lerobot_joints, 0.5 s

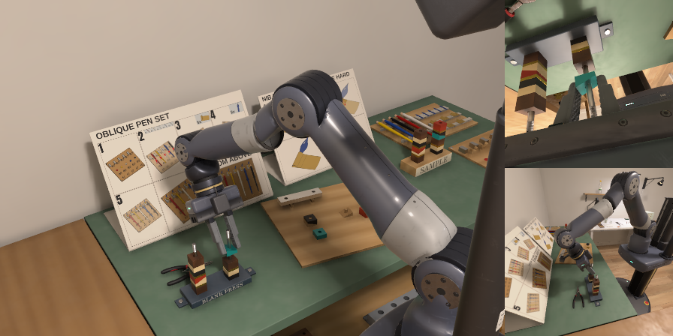R joints -12 57 59 10 94 17, 507 137 101, -53 6 -85, -12 -99 1, 25. Torso joints 531. Base. Camera -283 668 876, 68 -52 -52, -63 -78 -4
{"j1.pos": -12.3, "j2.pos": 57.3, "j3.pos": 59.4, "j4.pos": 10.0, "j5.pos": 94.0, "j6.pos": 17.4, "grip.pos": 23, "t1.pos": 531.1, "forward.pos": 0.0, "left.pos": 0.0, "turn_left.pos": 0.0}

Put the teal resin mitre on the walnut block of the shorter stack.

{"j1.pos": -12.3, "j2.pos": 59.1, "j3.pos": 59.8, "j4.pos": 10.0, "j5.pos": 91.5, "j6.pos": 17.0, "grip.pos": 0, "t1.pos": 531.1, "forward.pos": 0.1, "left.pos": 0.1, "turn_left.pos": 0.0}
